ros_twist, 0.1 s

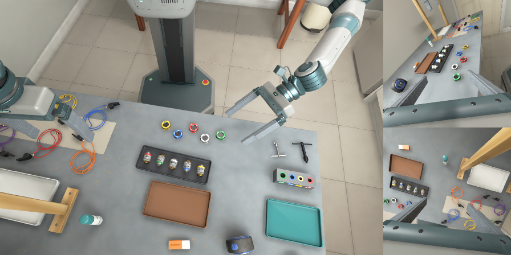R 705 -147 250, 0 0 -100, 0 -100 0, 128. L 568 307 83, 43 -74 -51, -90 -31 -31, 128. Camera 886 186 703, -44 -4 -90, -7 100 -1

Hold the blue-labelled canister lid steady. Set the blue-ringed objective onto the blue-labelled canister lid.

right_twist: {linear: {x: 0.000, y: 0.001, z: 0.000}, angular: {x: 0.00, y: 0.00, z: 0.00}}
right_gripper: {position: 0.128}
left_twist: {linear: {x: 0.008, y: -0.212, z: 0.025}, angular: {x: -0.40, y: 0.22, z: -0.03}}
left_gripper: {position: 0.128}
